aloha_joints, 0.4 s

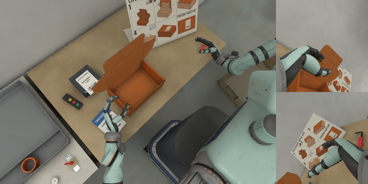R joints 12 95 -53 142 101 78 31, 414 -305 151, 77 63 14, 64 -72 -28, 81, tips 13 -10 103, 18 89 104, 3 90 105. L joints 1 70 -6 131 46 11 97, 436 198 241, 17 -98 9, -97 -18 -18, 35, tips 13 -16 105, 18 -64 105, 3 -63 105. Torso joints 188. Base. Camera 283 302 858, 21 -27 -94, -69 -72 5
[0.019, 1.217, -0.113, 2.288, 0.805, 0.199, 1.692, 0.44, 0.013, -0.016, 0.105, 0.018, -0.064, 0.105, 0.003, -0.063, 0.105, 0.213, 1.661, -0.930, 2.483, 1.771, 1.361, 0.539, 1.00, 0.013, -0.010, 0.103, 0.018, 0.089, 0.104, 0.003, 0.090, 0.105, 0.188, 0.000, 0.000, 0.000]

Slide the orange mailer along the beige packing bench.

[0.019, 1.220, -0.114, 2.285, 0.803, 0.204, 1.693, 0.44, 0.013, -0.015, 0.105, 0.018, -0.064, 0.105, 0.004, -0.064, 0.105, 0.214, 1.659, -0.929, 2.484, 1.774, 1.360, 0.536, 1.00, 0.013, -0.010, 0.103, 0.018, 0.089, 0.104, 0.003, 0.090, 0.105, 0.187, -0.003, -0.016, -0.007]
